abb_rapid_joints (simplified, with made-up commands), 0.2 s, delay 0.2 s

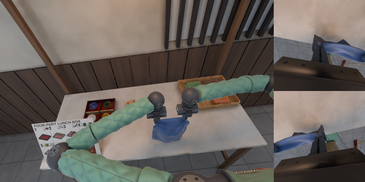R joints 76 18 -85 123 -101 98 -77, 513 116 1073, 0 0 -100, 0 -100 0, 4. L joints 60 68 -66 139 80 -95 68, 511 291 1073, 0 0 -100, 0 -100 0, 4. Torso joints 797. Base. Camera 46 353 1878, 67 4 -74, -6 -99 -10
T_ROB_R: MoveAbsJ [76.2,18.5,-84.6,122.9,-100.9,97.8,-77.0], v10, fine, tool0;
T_ROB_R: g_MoveTo 3.8;
T_ROB_L: MoveAbsJ [60.5,68.3,-66.1,138.7,79.8,-95.4,67.6], v10, fine, tool0;
T_ROB_L: g_MoveTo 3.7;
Set_torso [797.1];
Set_base [0.0,0.0,0.0];

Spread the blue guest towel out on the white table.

T_ROB_R: MoveAbsJ [75.5,19.2,-85.6,118.3,-102.7,95.9,-82.4], v150, fine, tool0;
T_ROB_R: g_MoveTo 0.0;
T_ROB_L: MoveAbsJ [60.5,65.9,-67.8,133.4,77.4,-94.3,64.6], v150, fine, tool0;
T_ROB_L: g_MoveTo 0.0;
Set_torso [798.0];
